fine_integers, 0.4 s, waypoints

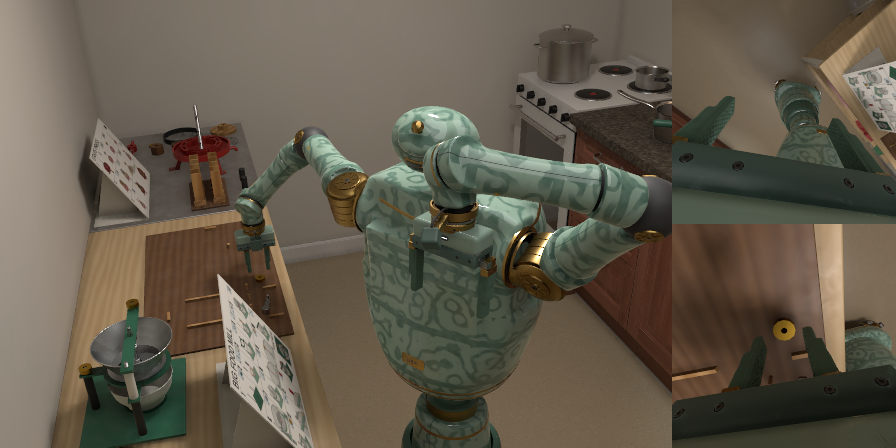R -29 -711 60, 0 -1 -100, -82 57 0, 44. L 355 233 545, 7 0 -100, 0 -100 0, 110. Base. Camera 1124 763 1168, -63 -62 -47, -68 73 -6
-2869,-71127,5997,14578,-27801,78,4387,35548,23295,54478,31385,59,1058,11000,0,0,0

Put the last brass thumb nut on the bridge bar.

-2808,-71067,2730,14584,-27793,79,4387,35574,23248,54475,31386,60,1053,11000,-1,1,1
